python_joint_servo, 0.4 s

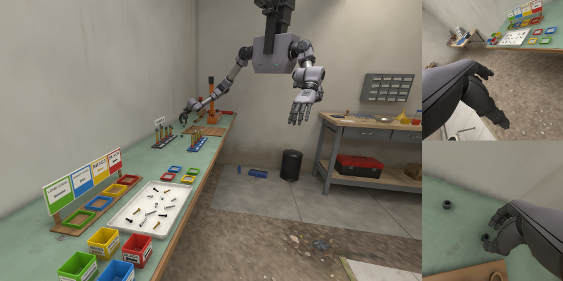R joints -4 37 57 0 -54 92, 301 -700 33, 0 0 -100, 0 -100 0, 36, tips 15 21 124, 23 72 125, 5 72 125, -11 40 66, -27 38 59. L joints 25 25 91 25 -79 1, 593 425 283, 0 0 -100, -100 0 0, 96, tips 15 12 123, 26 -105 124, 5 -106 125, -16 -106 122, -40 -102 103. Torso joints 647. Base. Camera 1518 723 464, -71 -63 -31, -67 75 2
right.servo_j([-0.063, 0.640, 0.988, -0.008, -0.937, 1.608])
right.gripper.move(0.036)
right.move_thumb(0.015, 0.021, 0.124)
right.move_index(0.023, 0.072, 0.125)
right.move_middle(0.005, 0.072, 0.125)
right.move_ring(-0.011, 0.040, 0.066)
right.move_little(-0.027, 0.038, 0.059)
left.servo_j([0.429, 0.433, 1.594, 0.431, -1.375, 0.010])
left.gripper.move(0.096)
left.move_thumb(0.015, 0.012, 0.123)
left.move_index(0.026, -0.105, 0.124)
left.move_middle(0.005, -0.106, 0.125)
left.move_ring(-0.016, -0.106, 0.122)
left.move_little(-0.040, -0.102, 0.103)
torso.move(0.647)
base.move(0.000, 0.000, 0.000)

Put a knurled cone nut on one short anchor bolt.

right.servo_j([-0.002, 0.600, 0.863, -0.060, -0.868, 1.613])
right.gripper.move(0.019)
right.move_thumb(0.015, 0.031, 0.124)
right.move_index(0.022, 0.063, 0.125)
right.move_middle(0.005, 0.063, 0.125)
right.move_ring(-0.011, 0.041, 0.065)
